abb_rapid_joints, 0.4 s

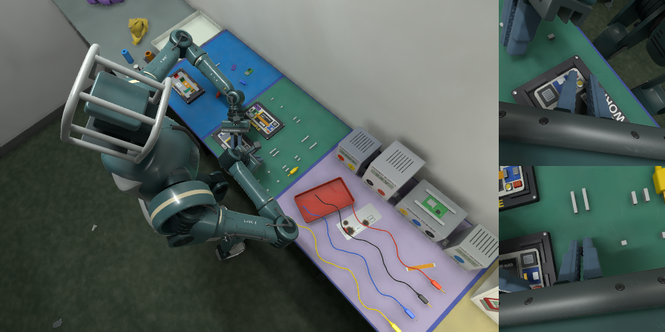R joints 53 30 -88 134 -159 96 82, 346 -46 31, 53 12 -84, 23 -97 0, 6. L joints 80 45 -110 114 -55 45 -80, 286 40 37, -41 -64 -65, -84 54 1, 15. Torso joints 412. Base. Camera 199 -543 1110, 8 41 -91, 88 -45 -12
T_ROB_R: MoveAbsJ [52.7,30.1,-87.9,134.0,-158.6,96.5,82.3], vmax, fine, tool0;
T_ROB_R: g_MoveTo 6.0;
T_ROB_L: MoveAbsJ [79.9,44.9,-110.3,114.1,-54.8,45.2,-80.2], vmax, fine, tool0;
T_ROB_L: g_MoveTo 14.9;
Set_torso [411.9];
Set_base [0.0,0.0,0.0];

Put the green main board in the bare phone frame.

T_ROB_R: MoveAbsJ [64.9,14.9,-93.8,130.4,-148.3,102.8,96.0], vmax, fine, tool0;
T_ROB_R: g_MoveTo 3.6;
T_ROB_L: MoveAbsJ [81.7,56.8,-107.5,112.8,-49.3,50.1,-84.1], vmax, fine, tool0;
T_ROB_L: g_MoveTo 68.0;
Set_base [-0.1,0.0,0.0];
